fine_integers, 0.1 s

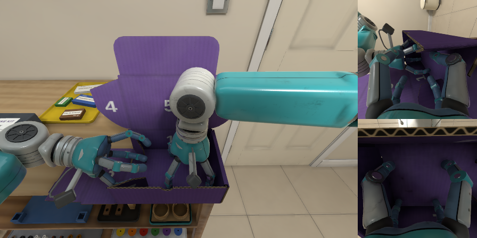R 366 -24 14, 1 0 -100, 71 70 1, 109, tips 0 -62 123, 64 0 123, 0 60 123, -61 0 123. L 345 82 69, 0 -96 -28, -70 20 -68, 68, tips 0 40 123, 42 0 123, 0 -41 123, -42 0 123. Base. Head 0 40. Camera 159 0 350, 76 0 -64, 0 -100 0
36609,-2447,1409,12117,28903,50,10855,0,-6173,12298,6445,0,12267,0,6022,12320,-6114,0,12321,34532,8188,6932,8359,-20393,15305,6777,0,3993,12298,4180,0,12304,0,-4124,12314,-4155,0,12300,0,0,0,7,7008

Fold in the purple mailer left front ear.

36459,-2636,622,12130,29019,-273,9366,0,-5970,12298,5845,0,12267,0,5509,12480,-6089,0,12347,34575,8189,7714,8358,-20383,15297,6876,0,4109,12300,4215,0,12307,0,-4158,12318,-4148,0,12263,-3,0,-2,3,7008
